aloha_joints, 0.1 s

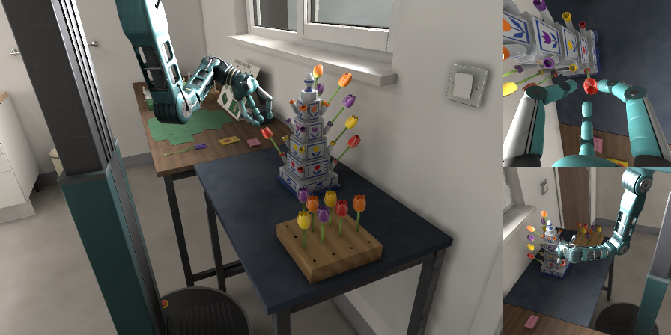R joints -57 5 105 -71 -98 -112, 398 166 233, 38 -31 -87, -74 46 -49, 39, tips 0 -28 153, 24 14 153, -24 14 153. Torso joints 845. Base. Camera 138 -882 608, 18 87 -46, 97 -23 -7
[-0.991, 0.086, 1.836, -1.239, -1.712, -1.950, 0.26, 0.000, -0.028, 0.153, 0.024, 0.014, 0.153, -0.024, 0.014, 0.153, 0.845, 0.000, 0.000, 0.000]

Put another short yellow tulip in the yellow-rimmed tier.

[-0.916, 0.033, 1.958, -1.207, -1.732, -2.019, 0.26, 0.000, -0.028, 0.153, 0.024, 0.014, 0.153, -0.024, 0.014, 0.153, 0.845, 0.000, 0.000, 0.000]
